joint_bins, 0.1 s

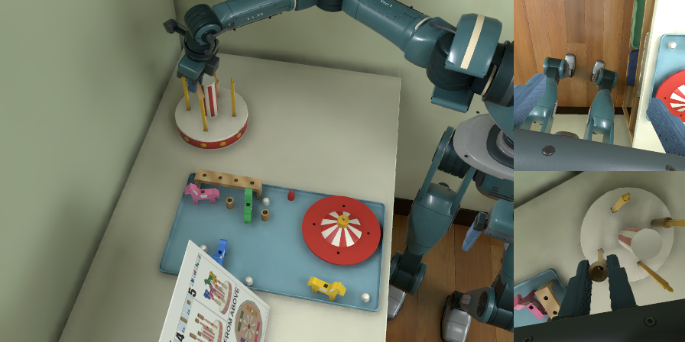R joints 87 116 -89 77 -101 84 52, 135 -768 992, -7 -23 -97, -100 2 7, 18. L joints 100 8 -86 102 -79 93 -85, 349 -45 1060, 0 0 -100, 0 -100 0, 110. Torso joints 415. Base. Camera 877 -272 1870, -53 -24 -82, -40 91 -1

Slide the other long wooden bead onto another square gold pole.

128 135 126 142 120 121 138 0 128 128 128 128 128 128 128 255 127 128 128 128
